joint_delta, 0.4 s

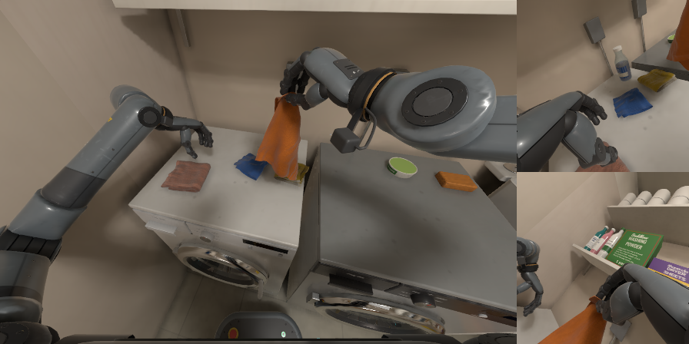R joints 17 135 -2 142 -14 -20 150, 476 -65 1226, 64 37 -67, 59 33 74, 0, tips 18 45 121, 25 61 125, 6 59 125, -13 53 121. L joints 35 55 -16 112 72 -79 19, 591 193 1003, -9 -19 -98, -88 48 -1, 51, tips 17 -13 123, 27 -80 124, 6 -81 125, -16 -81 121. Torso joints 610. Base. Head 0 46. Camera 130 1 1366, 70 0 -72, 0 -100 0

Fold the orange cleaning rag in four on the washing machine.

R442572572502599435486500t501516493i499484494m500492497r500501500 L499474533517535493624501t500500500i500500500m500500500r500500500 B500500500
